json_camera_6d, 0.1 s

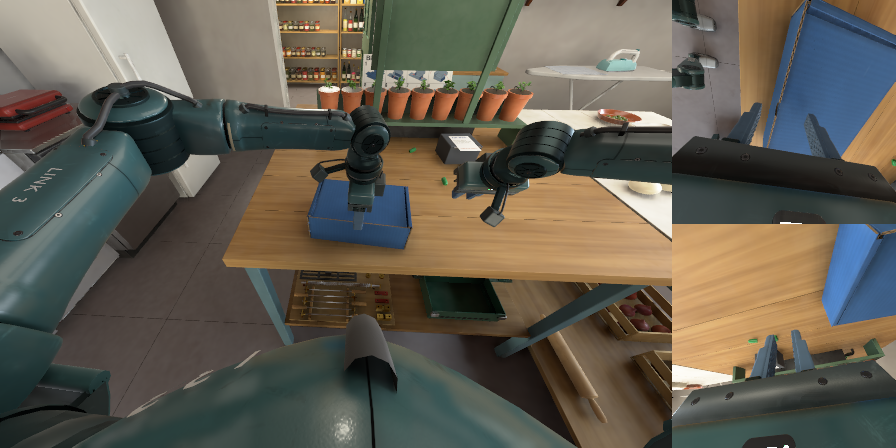R 294 -70 522, 5 15 99, -100 -7 7, 22. L 53 -26 531, 2 58 81, 12 -81 57, 61. Base. Head 6 46. Camera 472, 0 -70 -72
{"right": {"position": [0.294, -0.070, 0.522], "rotation": [-0.077, 0.986, -0.150, -0.996, -0.067, 0.065], "gripper": 0.022}, "left": {"position": [0.053, -0.026, 0.531], "rotation": [-0.992, -0.087, 0.086, 0.121, -0.810, 0.574], "gripper": 0.061}, "base": [0.000, 0.000, 0.000], "head": [0.105, 0.802]}

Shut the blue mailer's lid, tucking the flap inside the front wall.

{"right": {"position": [0.294, -0.070, 0.521], "rotation": [-0.076, 0.986, -0.149, -0.996, -0.067, 0.066], "gripper": 0.022}, "left": {"position": [0.032, -0.053, 0.511], "rotation": [-0.998, -0.015, 0.066, 0.051, -0.809, 0.586], "gripper": 0.055}, "base": [0.000, 0.000, 0.000], "head": [0.105, 0.801]}
